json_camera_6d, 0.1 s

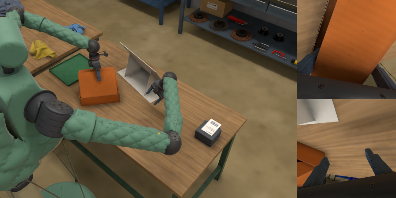R 22 -7 1909, -51 56 66, 55 80 -25, 80. L -347 -157 1978, 5 86 51, 36 47 -81, 103. Base. Camera 2251, 1 -70 -71
{"right": {"position": [0.022, -0.007, 1.909], "rotation": [0.659, -0.236, 0.714, 0.553, 0.796, -0.247], "gripper": 0.080}, "left": {"position": [-0.347, -0.157, 1.978], "rotation": [0.931, -0.224, 0.289, 0.363, 0.465, -0.808], "gripper": 0.103}, "base": [0.000, 0.000, 0.000]}

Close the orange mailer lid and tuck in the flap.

{"right": {"position": [0.023, -0.007, 1.910], "rotation": [0.659, -0.236, 0.715, 0.553, 0.796, -0.247], "gripper": 0.080}, "left": {"position": [-0.347, -0.146, 1.977], "rotation": [0.925, -0.243, 0.293, 0.381, 0.580, -0.720], "gripper": 0.093}, "base": [0.000, 0.000, 0.000]}
